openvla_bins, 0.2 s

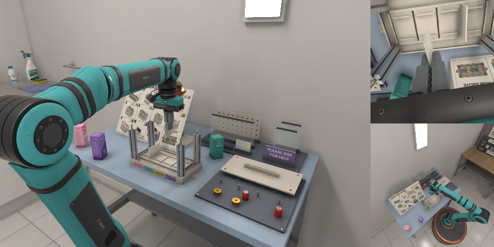R -63 9 995, 2 93 37, -88 -16 45, 2. Base. Camera 1377, -1 -93 -37

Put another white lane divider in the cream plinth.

121 154 137 129 136 131 0 128 128 128
